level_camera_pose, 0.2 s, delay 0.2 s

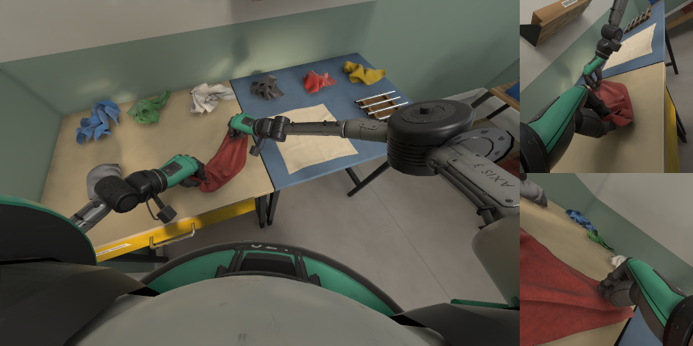R -108 524 448, -41 88 24, -76 -47 45, 0, tips 14 47 122, 25 47 125, 4 50 125, -13 47 121, -27 49 110. L -184 481 241, 15 97 21, -55 25 -80, 4, tips 15 -31 126, 22 -49 125, 3 -51 126, -13 -47 122, -28 -48 110. Base. Head 5 57. Camera 1321, -1 88 47, 100 1 0
R473631362459588524424453545000t500500500i500500500m500500500r500500500l500500500 L454620310515597521445525420004t500500500i500500500m500500500r500500500l500500500 B500500500 E500500

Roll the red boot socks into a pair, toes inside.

Rt503515494i495489496m501496498 L454620310515597521445525420000t500486497i499506498m501505498 E499500
